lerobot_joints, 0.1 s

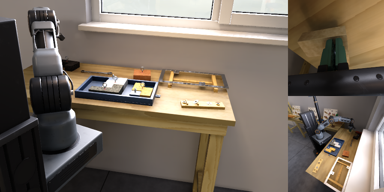R joints -46 51 53 0 77 49, 477 433 89, 0 -1 -100, -4 -100 1, 4. Torso joints 385. Base. Camera -496 -576 497, 83 39 -41, 44 -90 4
{"j1.pos": -46.2, "j2.pos": 50.8, "j3.pos": 52.5, "j4.pos": -0.3, "j5.pos": 76.8, "j6.pos": 48.6, "grip.pos": 4, "t1.pos": 385.3, "forward.pos": 0.0, "left.pos": 0.0, "turn_left.pos": 0.0}

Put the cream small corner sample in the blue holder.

{"j1.pos": -44.6, "j2.pos": 42.9, "j3.pos": 60.4, "j4.pos": -0.3, "j5.pos": 76.8, "j6.pos": 36.0, "grip.pos": 0, "t1.pos": 385.5, "forward.pos": 0.0, "left.pos": 0.0, "turn_left.pos": 0.0}
